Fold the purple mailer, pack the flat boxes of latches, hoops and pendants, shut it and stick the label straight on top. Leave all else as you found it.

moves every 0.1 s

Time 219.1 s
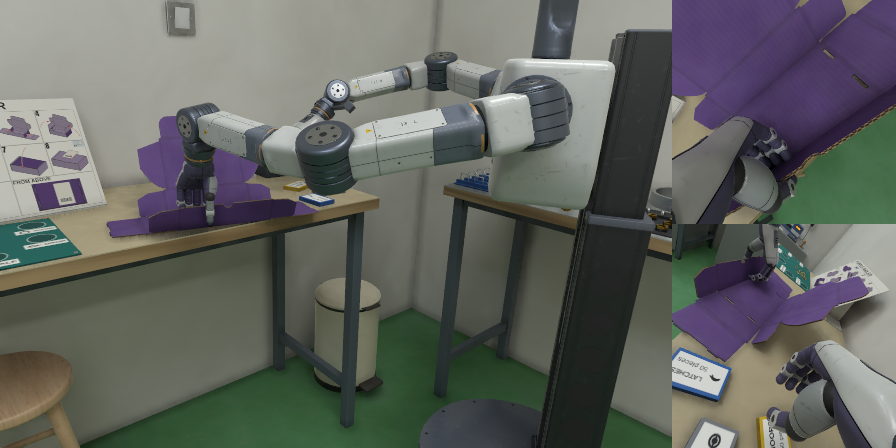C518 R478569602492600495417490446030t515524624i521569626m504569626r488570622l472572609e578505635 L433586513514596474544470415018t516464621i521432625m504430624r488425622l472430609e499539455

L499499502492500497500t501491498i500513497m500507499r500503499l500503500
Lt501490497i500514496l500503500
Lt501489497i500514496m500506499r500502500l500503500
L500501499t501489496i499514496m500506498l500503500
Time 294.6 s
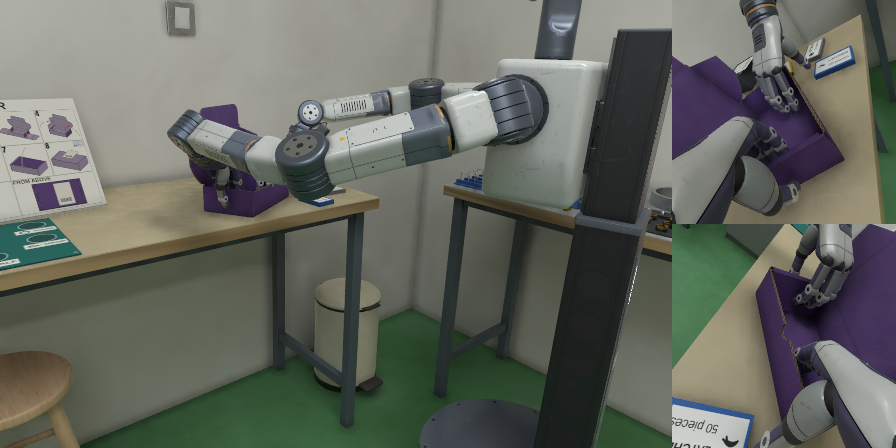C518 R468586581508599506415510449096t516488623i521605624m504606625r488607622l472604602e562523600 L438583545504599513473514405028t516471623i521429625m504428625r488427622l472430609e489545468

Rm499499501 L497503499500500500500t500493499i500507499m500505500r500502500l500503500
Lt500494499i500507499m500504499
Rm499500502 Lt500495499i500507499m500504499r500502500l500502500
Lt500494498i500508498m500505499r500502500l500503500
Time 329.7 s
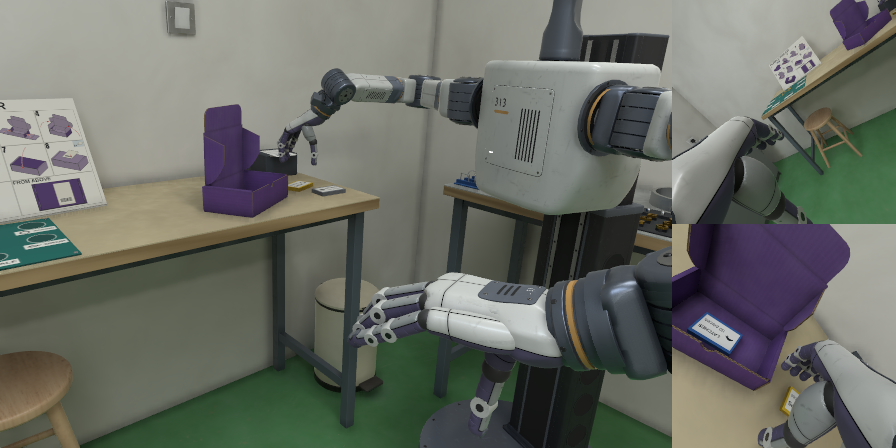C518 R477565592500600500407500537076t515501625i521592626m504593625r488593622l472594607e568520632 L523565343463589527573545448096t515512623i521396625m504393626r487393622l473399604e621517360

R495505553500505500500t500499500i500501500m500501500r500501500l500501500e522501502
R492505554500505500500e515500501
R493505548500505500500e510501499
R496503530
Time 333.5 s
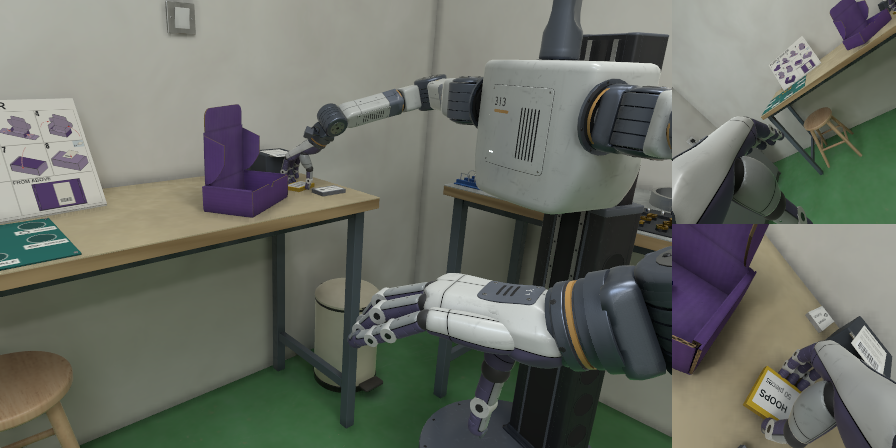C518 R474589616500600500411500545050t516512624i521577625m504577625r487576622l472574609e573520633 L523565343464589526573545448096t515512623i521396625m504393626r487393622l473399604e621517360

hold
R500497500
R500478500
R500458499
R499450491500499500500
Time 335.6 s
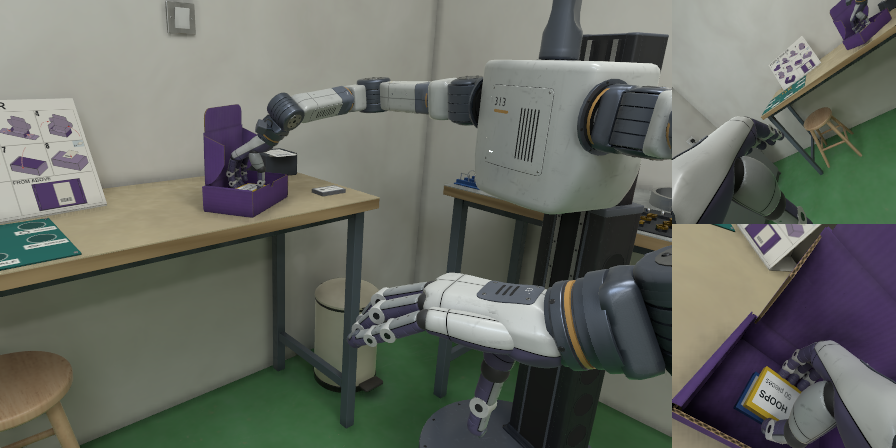C518 R445580566501600500405501530050t516511624i521576626m504576625r487576621l472573609e528523616 L523565343464589526573545448096t515512623i521396625m504393626r487393622l473399604e621517360

R500516500t499514499i500493499m500495499r501498500
R500510500t500505500i500498500m500498500r500499500
R500503500t500499500i500501500m500501500r500501500l500501500
Rt500497500i500503500m500504500r500503500l500504500
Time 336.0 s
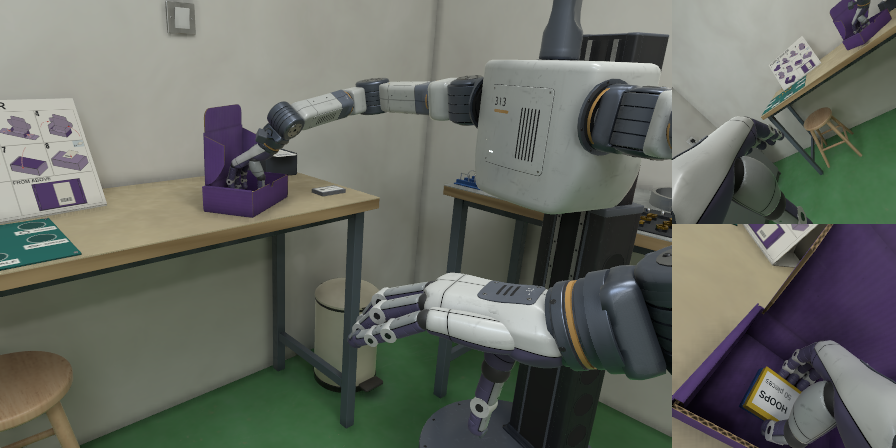C518 R445585565500600500405500530052t515510625i521577626m504576626r487576622l472573609e528523616 L523565343464589526573545448096t515512623i521396625m504393626r487393622l473399604e621517360

Rt500496500i500505500m500505500r500506500l500506500
Rt500492500i500512500m500511500r500512500l500514500
Rt500496500i500509500l501512500
Rt500499500
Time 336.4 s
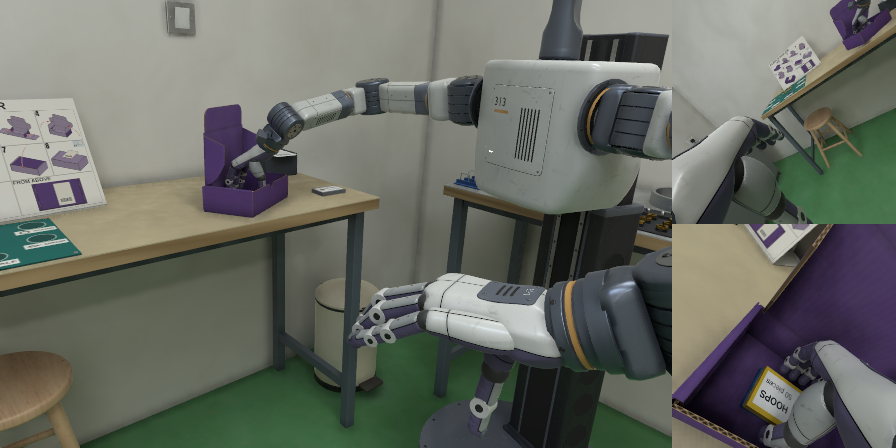C518 R445585566500600500405500530069t515503625i521588626m504587626r487587622l472588610e528523616 L523565343464589527573545448096t515512623i521396625m504393626r487393622l473399604e621517360

Rt500502500m500501500l500503499
hold
hold
R501482500e501494502
R503464500e503491503
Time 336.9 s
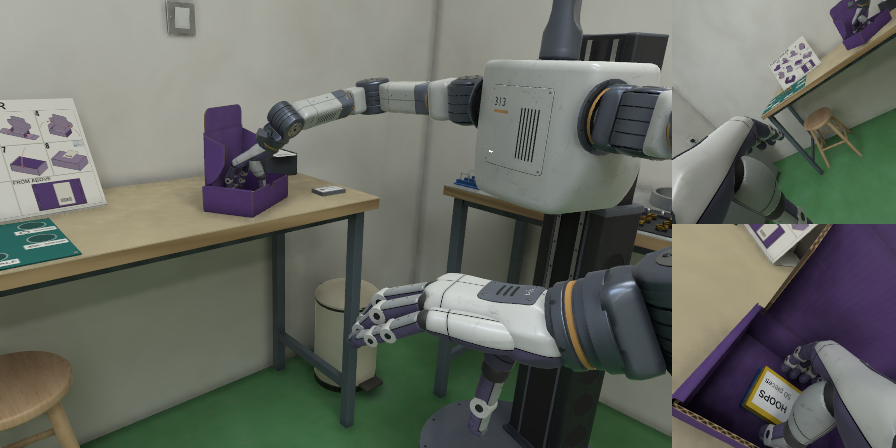C518 R445583566500600500405500530068t515505625i521589626m504588626r487589622l473589609e528523616 L523565343464589526573545448096t515512623i521396625m504393626r487393622l473399604e621517360

R512458499e508492506
R523464500t500499500i500501500m500501500r500501500l500503499
R531474511500502500500
R537483525500504500500t500497500i500502500m500503500r500502500l500504499
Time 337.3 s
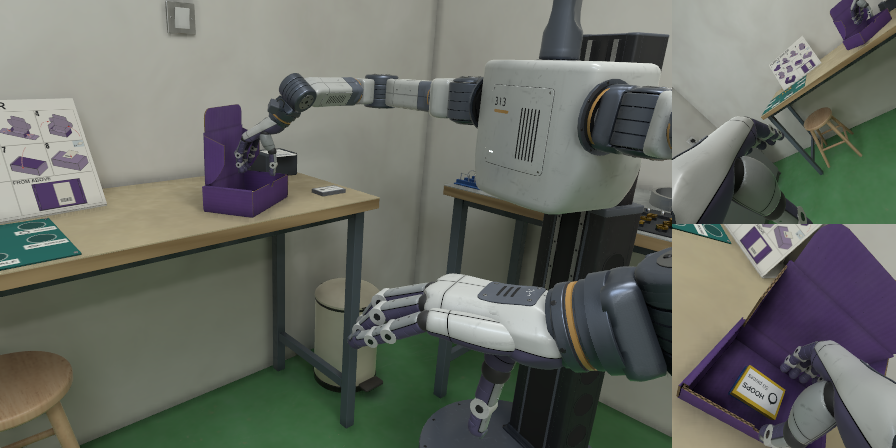C518 R454567567500600500405500531070t515505625i521589626m504589626r487590622l473591609e535520621 L523565343464589527573545448096t515512623i521396625m504393626r487393622l473399604e621517360

R536491535500505500500r500502500
R533494542500506499500t500495500i500504500m500505500r500505500l499504498
R524496546500508499500r500504500
R515496549500510500500t500494500i500507500m500506500r500506500l499506498e534502511
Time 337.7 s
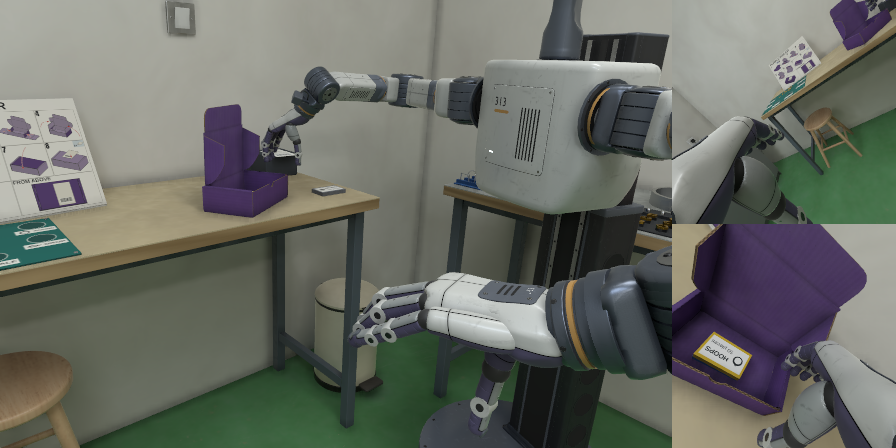C518 R467564585500600500408500540079t515500625i521593626m504594626r487594622l472595607e554519630 L523565343463589527573545448096t515512623i521396625m504393626r487393622l473399604e621517360

R504497551500512500500m500505500r500505500l500502499e524503507
R496497552500513499500t500494500i500506500m500506500r500506500l500503499e513502503
R491498552501514499500t500495500i500505500m500506500r500506500l500504498e506500501
R488498552501514500500t500494499i500505499m500506500r500506500l500506497e500500500
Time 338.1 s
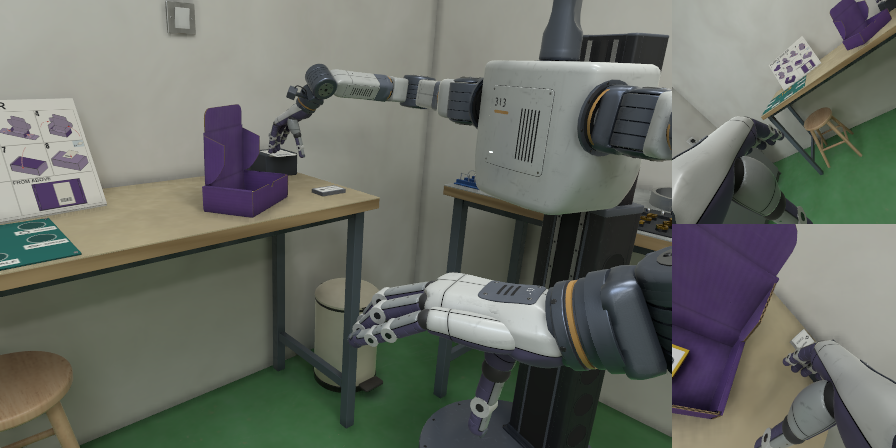C518 R467562608500600500418500557094t515492624i521602625m504601626r487602622l472600605e562520631 L523565343464589526573545448096t515512623i521396625m504393626r487393622l473399604e621518360

R482500550500513501500i500503499m500505500r500505500e493500499
R476503545500512501500t500497499i500504499l500504498e484499497
R467507539501509501500e474498494
R459511532501507501500e466499490
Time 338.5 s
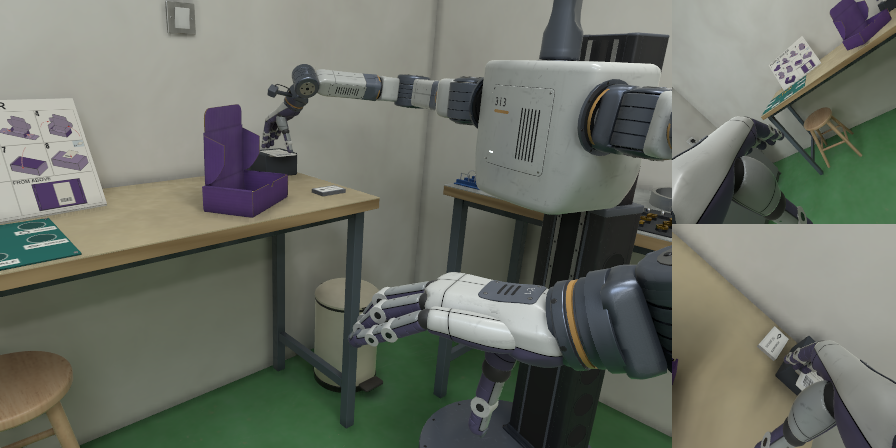C518 R456563628499600499429500570096t515488623i521605625m504606626r487607622l472604602e555520630 L523565343464589526573545448096t515512623i521396625m504393626r487393622l473399604e621517360

R455513527500506502500
R454513526500505502500
R454513524501505502500
R457512522501504502500
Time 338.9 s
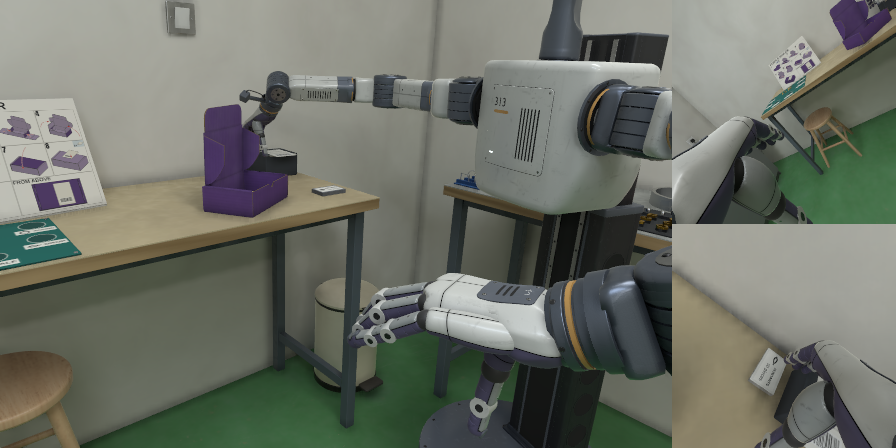C518 R436569639498600499435500576096t515488623i521605625m504606626r487607622l472604602e537520622 L523565343464589526573545448096t515512623i521396625m504393626r487393622l473399604e621517360

R473508513501502502500
R490503504
hold
hold
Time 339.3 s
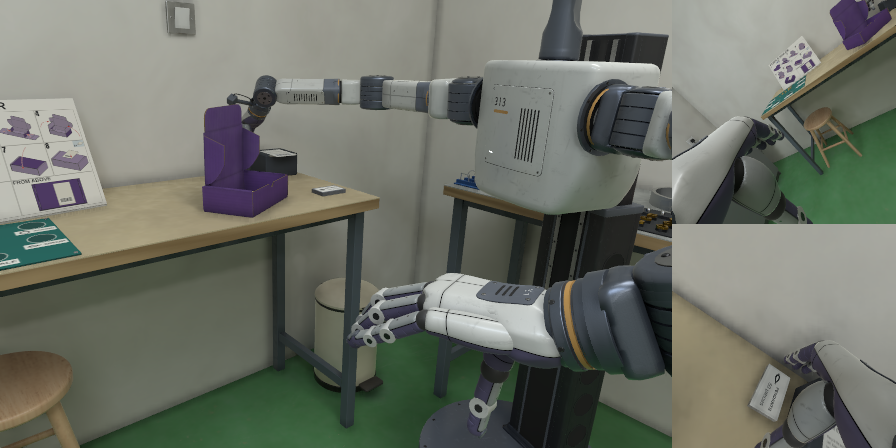C518 R430571643496600499437498577096t515488623i521605625m504606626r487607622l472604602e531521618 L523565343464589526573545448096t515512623i521396625m504393626r487393622l473399604e621517360

hold
hold
hold
R500499500
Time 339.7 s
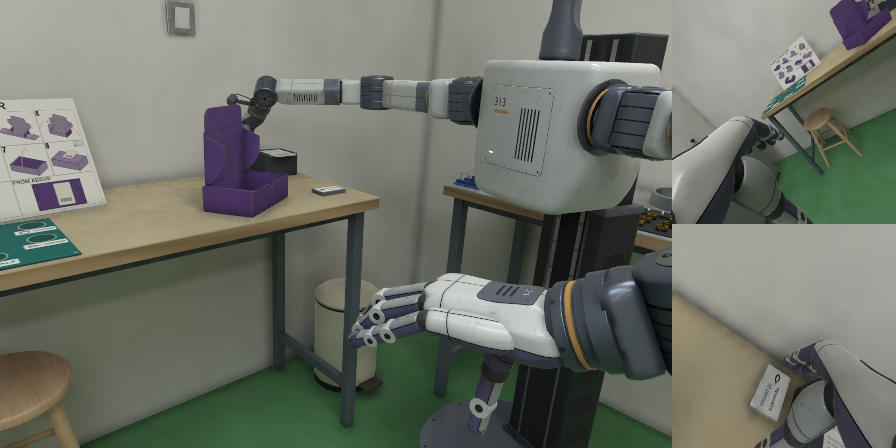C518 R429571642496600500437498577096t515488623i521605625m504606626r487607622l472604602e531521618 L523565343464589526573545448096t515512623i521396625m504393626r487393622l473399604e621517360

hold
hold
hold
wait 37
R495511505
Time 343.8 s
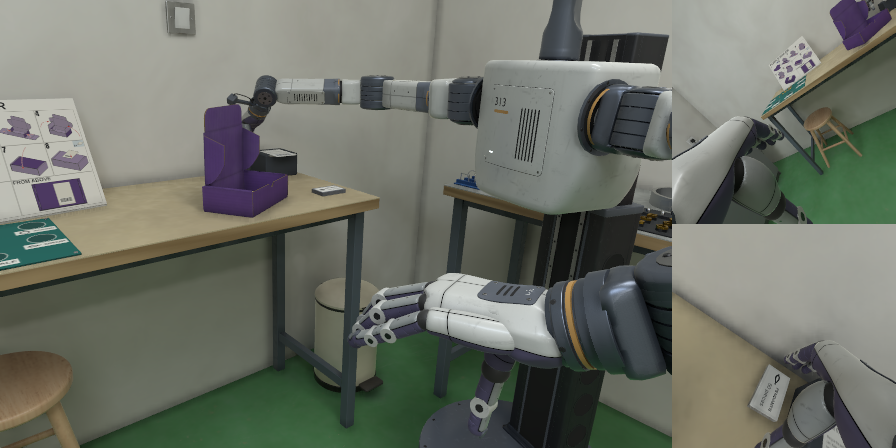C518 R429571643496600500437498577096t515488623i521605625m504606626r487607622l472604602e531521618 L523565343464589527573545448096t515512623i521396625m504393626r487393622l473399604e621517360

R491521510
R489525512
R490523511500501500500
R493519507
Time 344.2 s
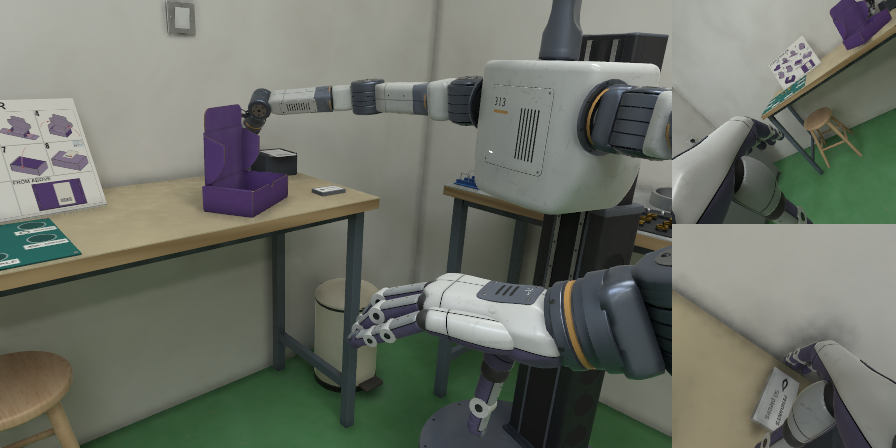C518 R425581647496600499437498578096t515488623i521605625m504606626r487607622l472604602e524524613 L523565343464589526573545448096t515512623i521396625m504393626r487393622l473399604e621517360

R496515504e491502493
R499511502
R499509501
R500510501
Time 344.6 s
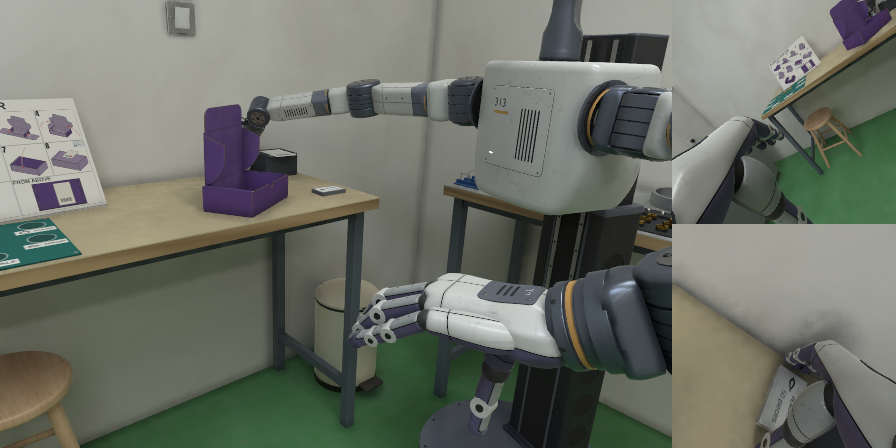C518 R424586648496600500437498578096t515488623i521605625m504606626r487607622l472604602e522525611 L523565343464589526573545448096t515512623i521396625m504393626r487393622l473399604e621518360

R500509500
R500506500
hold
hold
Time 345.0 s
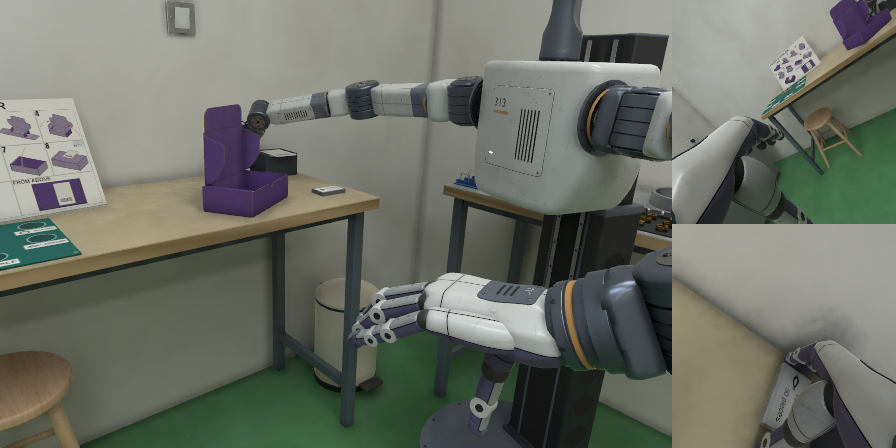C518 R424588648496600500437498578096t515488623i521605625m504606626r487607622l472604602e521526610 L523565343464589526573545448096t515512623i521396625m504393626r487393622l473399604e621518360

Rt500510502i500495501m500495500r500495500l500497502
Ri500495501
Rt500508501i500497500r500496500l500496502
Rt500504500m500496500r500496500l500496502
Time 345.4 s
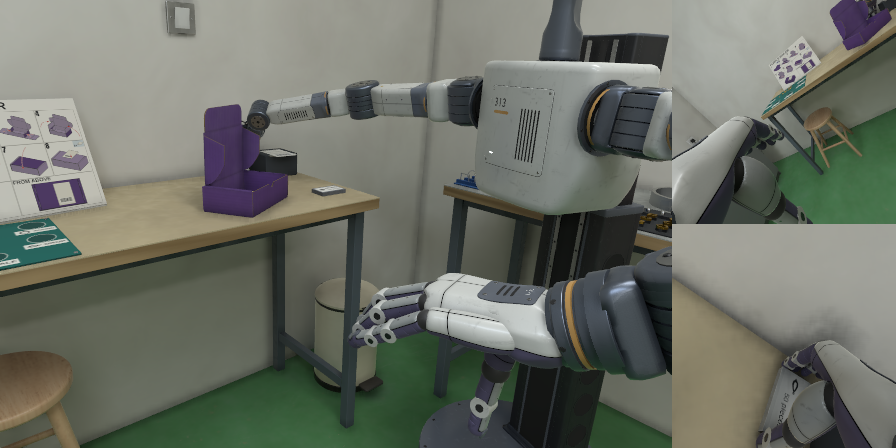C518 R424588648496600500437498578087t515497625i521596627m504601626r487601622l472600605e521526610 L523565343464589526573545448096t515512623i521396625m504393626r487393622l473399604e621518360

Rt500498500i500507498m500496500r500496500l500498501
Rm500496500r500496500
Rm500496500r500496500l500499501
Rm500496500r500496500
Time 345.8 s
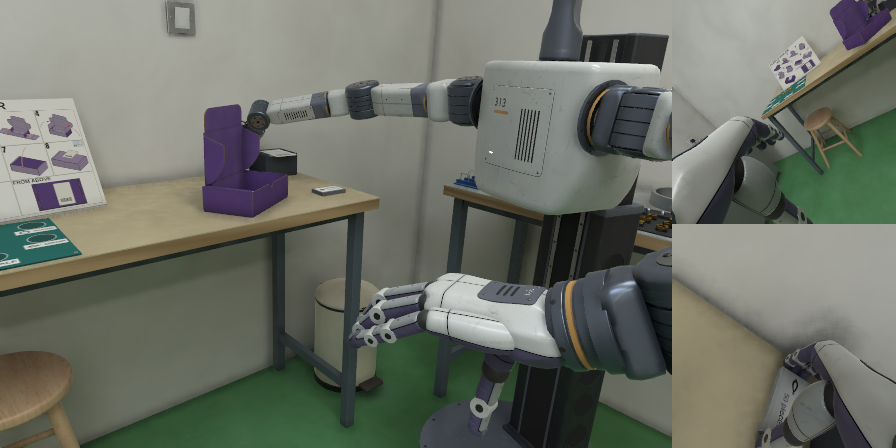C518 R424588648496600500437498578089t515495625i521601626m504596626r487596622l472598606e521526610 L523565343464589526573545448096t515512623i521396625m504393626r487393622l473399604e621518360

Rt500499500m500496500r500496500l500497501
Rm500496500r500496500l500495502
Rm500496500r500495500l500495502
Rm500495500r500495500l499494501
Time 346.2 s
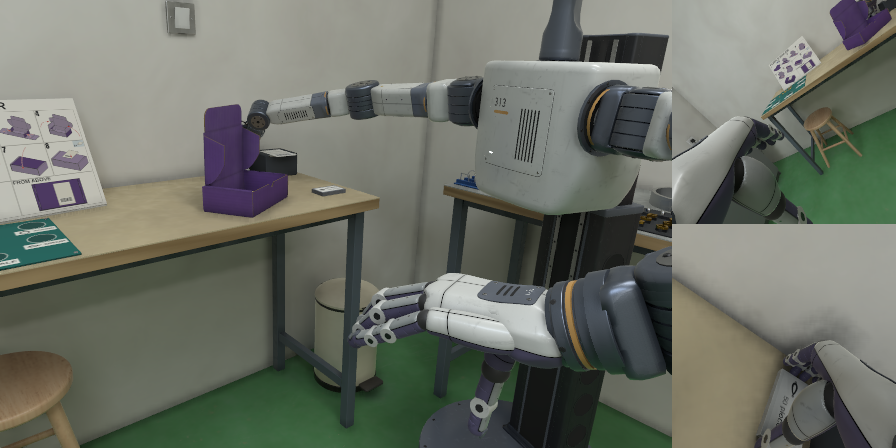C518 R424588648496600500437498578089t515492624i521602626m504592626r487591622l473590609e521526610 L523565343464589526573545448096t515512623i521396625m504393626r487393622l473399604e621518360

Rt500504501i500501500m500500499r500501500l499504499
Rt500511502i500497501m500500499r500503500
Rt500518503i500494502m500498500
Rt499517502i500493502m500495500r501497500
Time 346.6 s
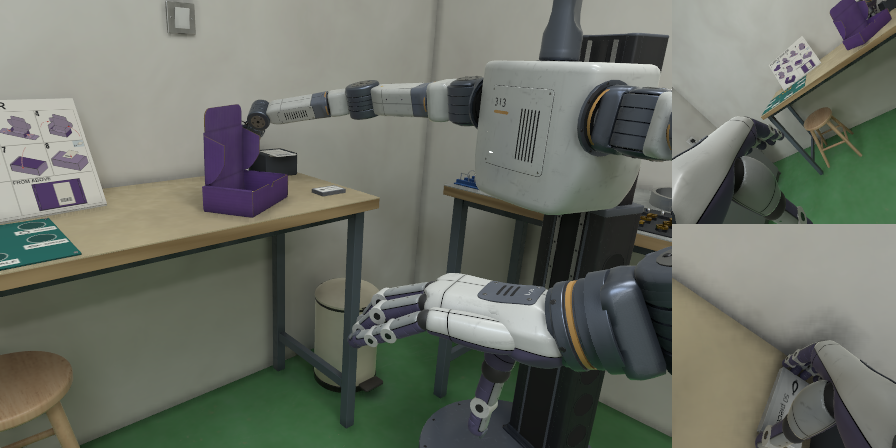C518 R424588648496600500437498578083t516498626i521597627m503595625r487595622l473593608e521526610 L523565343464589527573545448096t515512623i521396625m504393626r487393622l473399604e621518360

Rt499513501m501492500
Rt498512501m501490499
Rr500495500
Rr500495500
Rm500491500
Rr501495501
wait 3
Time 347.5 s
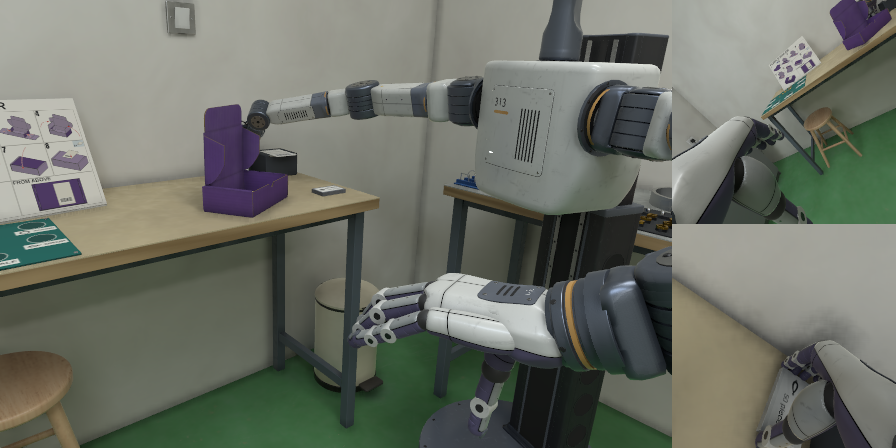C518 R424588648496600500437498578082t516498625i521596627m504594625r488594622l472593608e521526610 L523565343464589526573545448096t515512623i521396625m504393626r487393622l473399604e621518360

R502486497
R505472493t497513501r500496500
R511464489
R516463485
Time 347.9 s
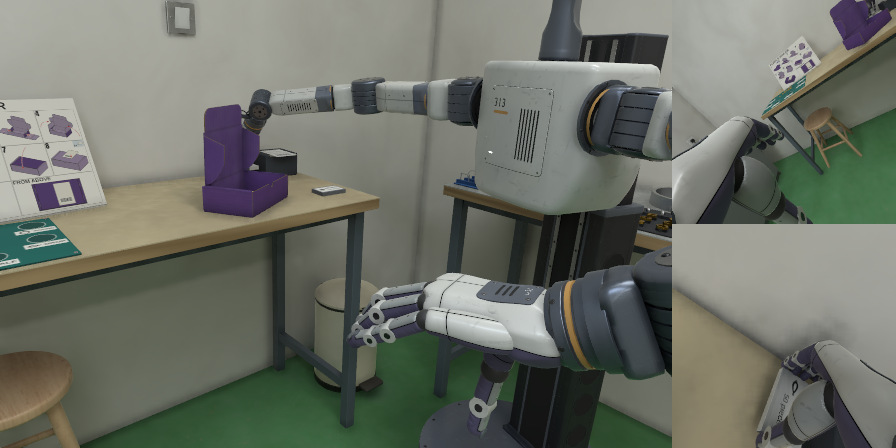C518 R426579645496600500437498578082t515498625i521595627m504593625r487594622l472593608e526522615 L523565343464589527573545448096t515512623i521396625m504393626r487393622l473399604e621518360

R523465480500498500500
R530468475500496499500
R539478474500491498500
R545488474500486498500
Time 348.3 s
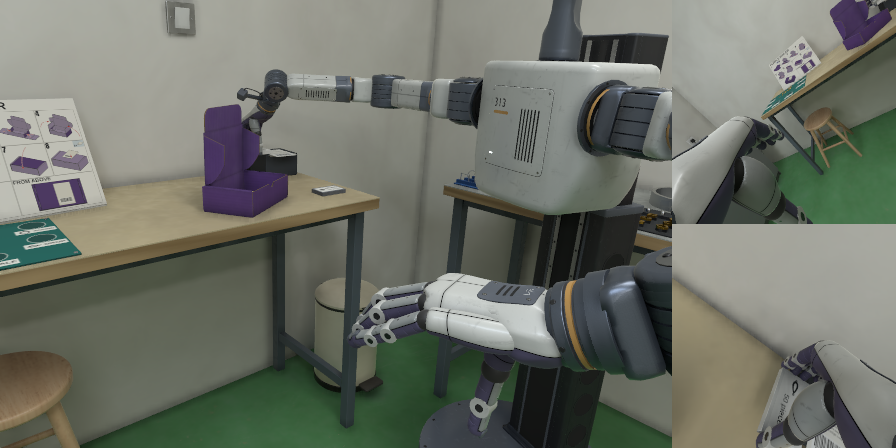C518 R439566636496600500432497573082t515498625i521595627m503593625r487594622l472593608e541520624 L523565343464589527573545448096t515512623i521396625m504393626r487393622l473399604e621518360

R548494475500482498500
R548497474499481497500
R542499472499481497500
R534499469500480498500e535503506 Le501500500
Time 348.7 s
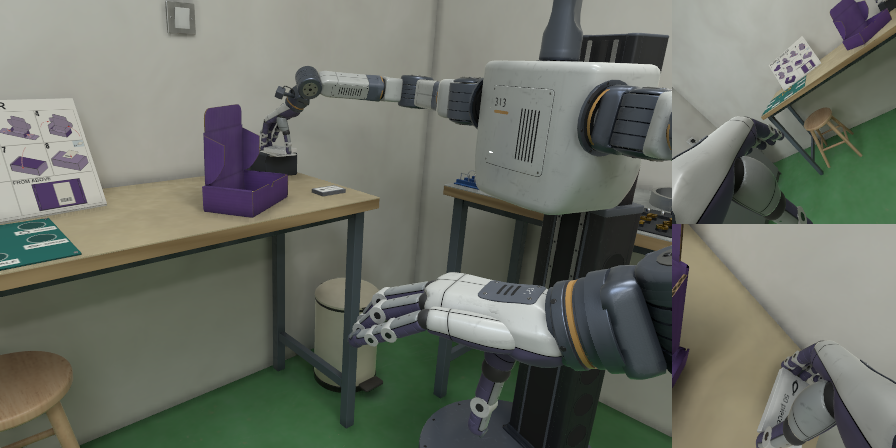C518 R459564625499600500415499553082t515498625i521595627m503593625r487594622l472593608e562520631 L523565343463589527573545448096t515512623i521396625m504393626r487393622l473399604e621518360

R526500465500480499500e526504504
R520501462499480499500e518503502
R515502461499481498500
R511501459500481499500
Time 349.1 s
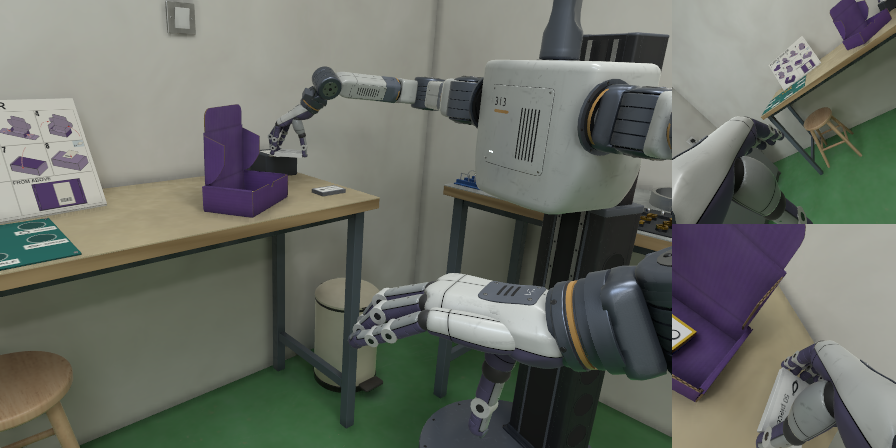C518 R468564611499600500404499529082t515498625i521595627m503593625r487594622l472593608e570521633 L523565343464589526573545448096t515512623i521396625m504393626r487393622l473399604e621518360

R509501460500481500500
R506501462499481500500
R503502467499481499500
R499502471500481499500
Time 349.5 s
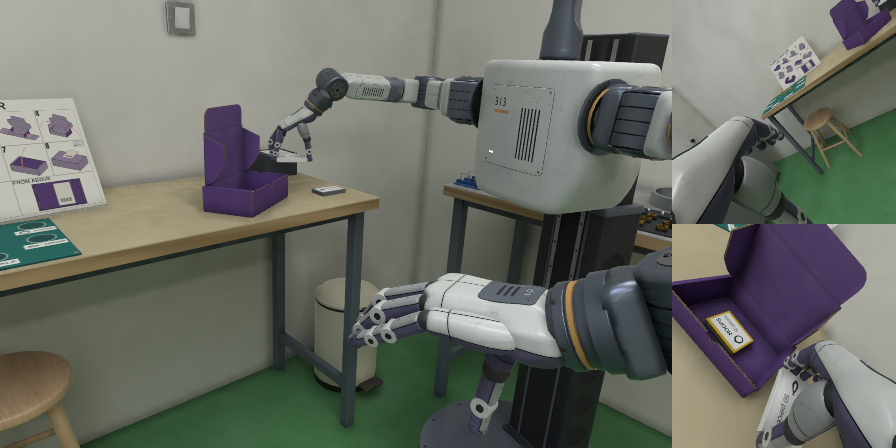C518 R472564593500600500400500497082t515498625i521595627m503593625r487594622l472593608e570521633 L523565343464589526573545448096t515512623i521396625m504393626r487393622l473399604e621518360

R495501475500481500500e488503498
R492501478499481500500t497513501m501491500l500501500
R490501482499482500500
R489502484500481500500
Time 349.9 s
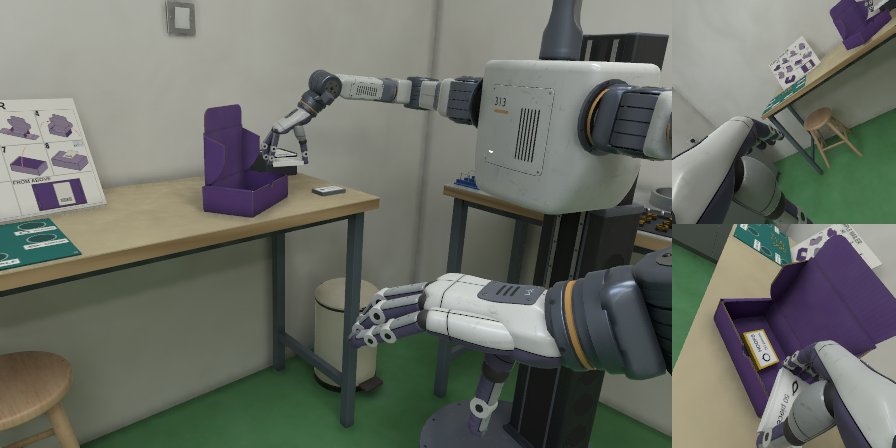C518 R469565583500600500405500470082t515498625i521595627m504593626r487594622l472594608e564521632 L523565343464589526573545448096t515512623i521396625m504393626r487393622l473399604e621518360

R488502485500481500500
R487501486500482500500
R486501486500481500500
R486502486500481500500
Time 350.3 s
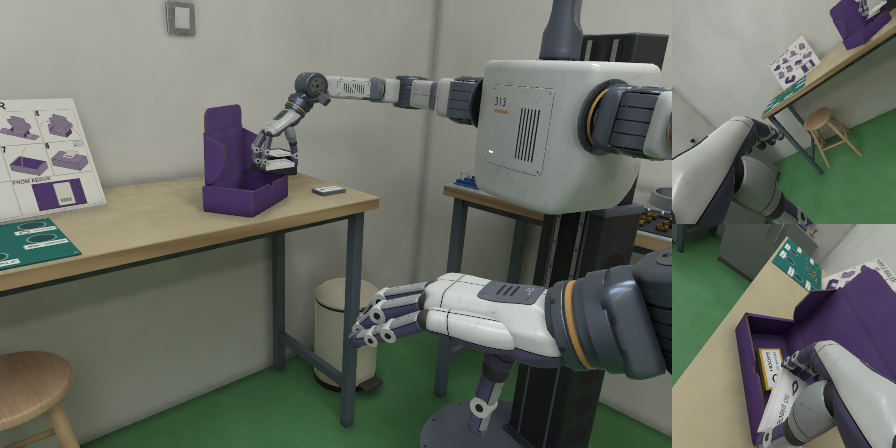C518 R464565576500600500417500444082t514497625i521595627m504593626r487594622l472594608e555521630 L523565343464589526573545448096t515512623i521396625m504393626r487393622l473399604e621518360

R486502487499481500500
R487501487499482500500
R487501486500481500500
R487502486501481500500
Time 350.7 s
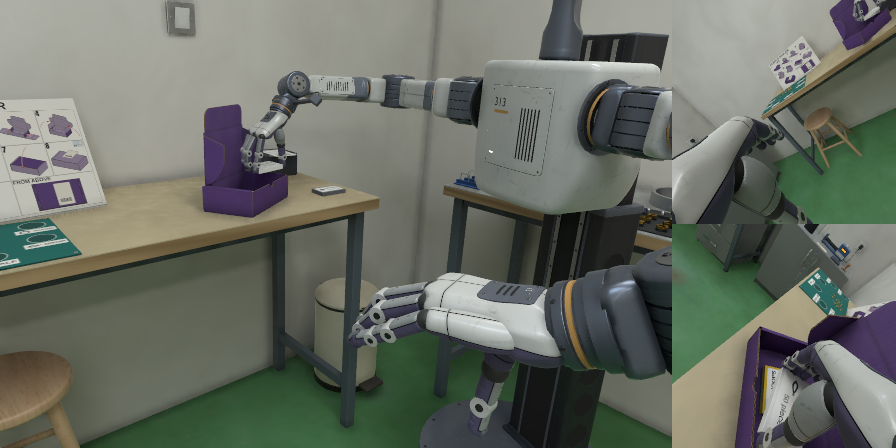C518 R458566570500600500437500423082t514497625i521595627m504593626r487594622l472594608e545520626 L523565343464589526573545448096t515512623i521396625m504393626r487393622l473399604e621518360

R485505487500481501500
R484509489500482500500
R485517493500486500500t499513502
R486523496500490500500
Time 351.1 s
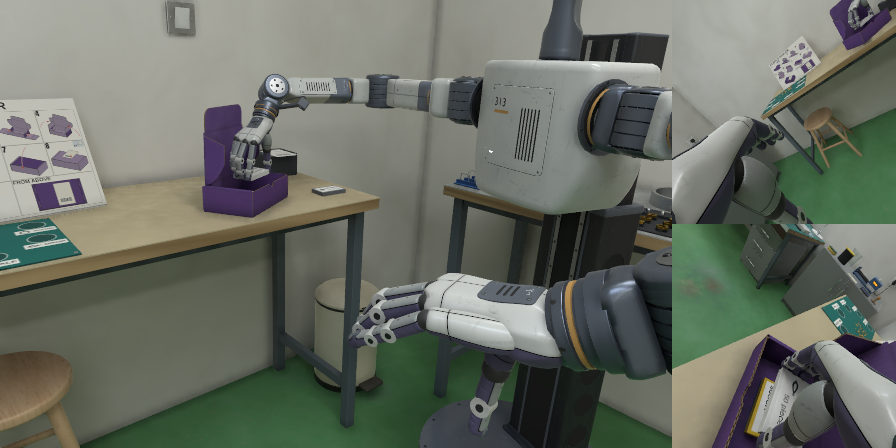C518 R451570565500600500459500409082t514497625i521595627m504593626r487594622l472594607e533520620 L523565343464589526573545448096t515512623i521396625m504393626r487393622l473399604e621518360

R491522499500495500500
R496518500
R499516501
R500516501t500510501m500494500
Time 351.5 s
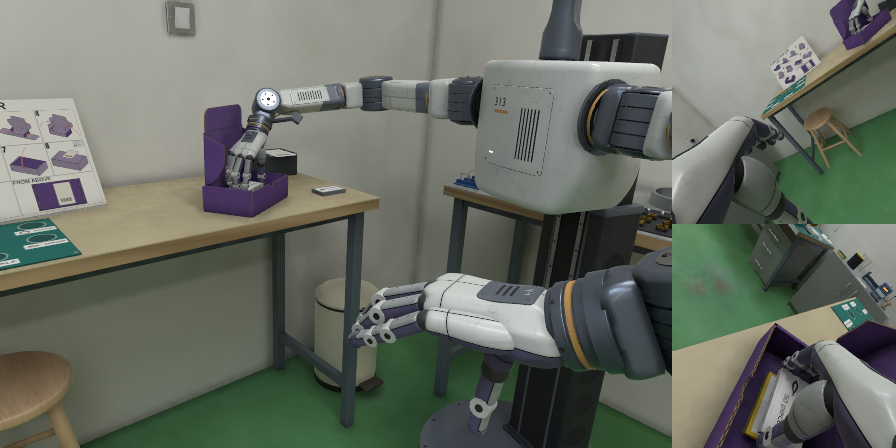C518 R449579565500600500463500407082t515497625i521595627m504593626r487594622l472594607e530522618 L523565343464589526573545448096t515512623i521396625m504393626r487393622l473399604e621518360

R500510500t500503501m500498500r500499500
Rt500499500i500501500m500501500r500501500l500501500
Rt499498500i500502500m500503500r500504500l500503499
Rt499497499m500505500r500505500l500505498
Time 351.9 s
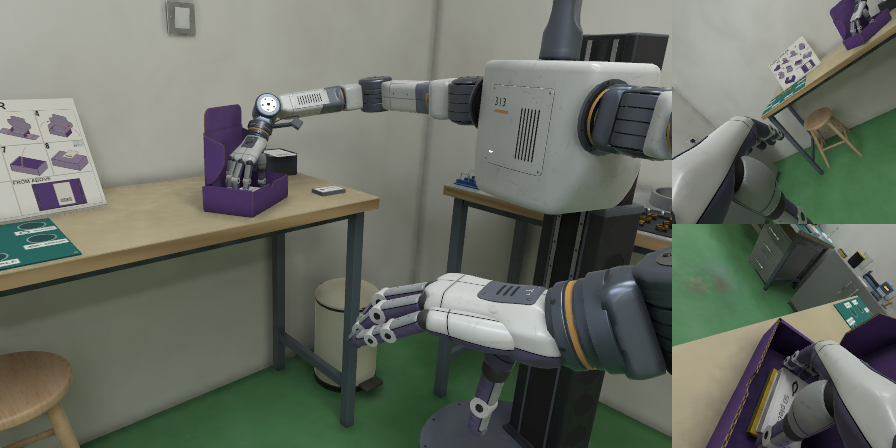C518 R449582565500600500463500407086t515495625i521596627m504595626r487595622l472595607e530522617 L523565343464589526573545448096t515512623i521396625m504393626r487393622l473399604e621518360

Rt500494499i500505499m500512500r500509500l500510495
Ri500507498
Rt501496499i500506498r500507500
Ri500505498l499502499
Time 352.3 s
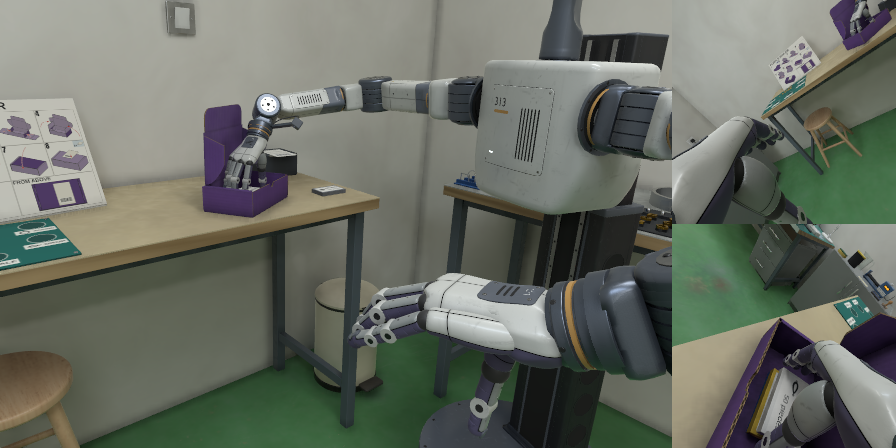C518 R449582565500600500463500407096t515489623i521601626m504606626r487606622l472604602e530522617 L523565343464589526573545448096t515512623i521396625m504393626r487393622l473399604e621518360

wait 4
Rt500499500
hold
hold
Ri500505498
R500498500
R501485500
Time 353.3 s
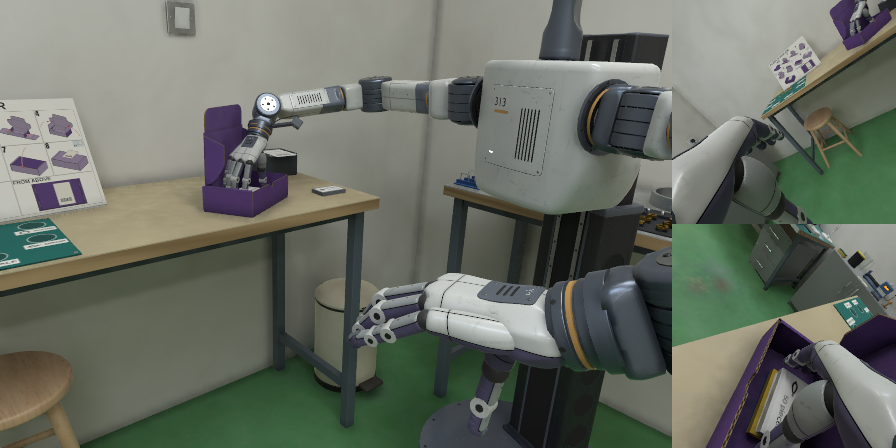C518 R449581565500600500463500407096t515487623i521601626m504607626r487607622l472605602e530522617 L523565343464589526573545448096t515512623i521396625m504393626r487393622l473399604e621518360

R502472500500501500500
R505468499500506500500
R507472498500512500500
R508478497500515500500
